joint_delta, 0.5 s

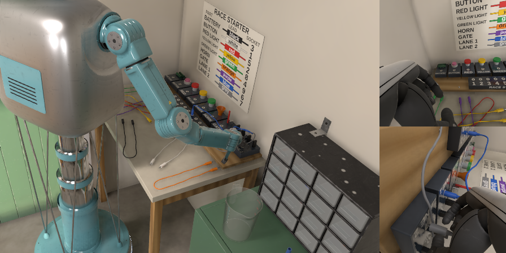R joints -2 36 9 56 121 -29 -163, 433 -564 63, 65 -51 -56, 62 79 0, 11, tips 17 28 107, 17 66 108, 6 44 74. L joints 9 24 -15 135 35 -84 43, 382 113 297, -4 -50 -86, -100 8 -1, 12, tips 17 -28 107, 17 -66 108, 6 -44 74. Torso joints 467. Base. Camera -804 -879 994, 74 35 -58, 48 -87 9

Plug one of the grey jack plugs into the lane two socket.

R497504497509497505510491t500505500i500493500m500500501 L500500500500500500500501t500500500i500499501m500499500 B500500500
